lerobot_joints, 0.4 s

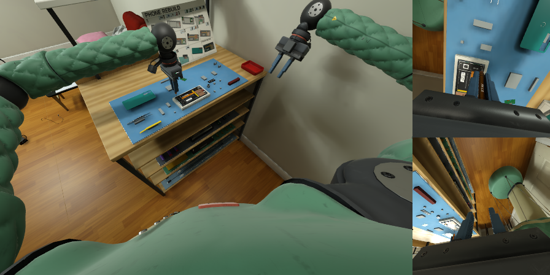R joints 62 78 -54 111 -63 95 -80, 614 -455 157, -20 46 -86, -91 -41 0, 34. L joints 84 29 -84 107 86 -94 -169, 711 -10 85, 0 0 -100, 91 40 0, 12. Torso joints 579. Base. Camera 131 -21 506, 54 -13 -83, -24 -97 0
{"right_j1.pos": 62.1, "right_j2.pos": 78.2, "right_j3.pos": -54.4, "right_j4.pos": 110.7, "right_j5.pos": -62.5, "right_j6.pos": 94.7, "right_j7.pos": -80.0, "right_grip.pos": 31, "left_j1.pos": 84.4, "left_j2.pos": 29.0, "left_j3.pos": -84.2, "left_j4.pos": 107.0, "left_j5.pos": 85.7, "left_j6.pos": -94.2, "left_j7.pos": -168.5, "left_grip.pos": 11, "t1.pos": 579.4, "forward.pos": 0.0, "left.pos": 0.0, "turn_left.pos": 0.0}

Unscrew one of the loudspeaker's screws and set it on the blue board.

{"right_j1.pos": 62.1, "right_j2.pos": 78.2, "right_j3.pos": -54.5, "right_j4.pos": 110.7, "right_j5.pos": -62.6, "right_j6.pos": 94.7, "right_j7.pos": -80.1, "right_grip.pos": 31, "left_j1.pos": 83.8, "left_j2.pos": 28.9, "left_j3.pos": -83.9, "left_j4.pos": 107.0, "left_j5.pos": 85.0, "left_j6.pos": -94.4, "left_j7.pos": -139.0, "left_grip.pos": 0, "t1.pos": 579.5, "forward.pos": 0.1, "left.pos": -0.1, "turn_left.pos": 0.0}
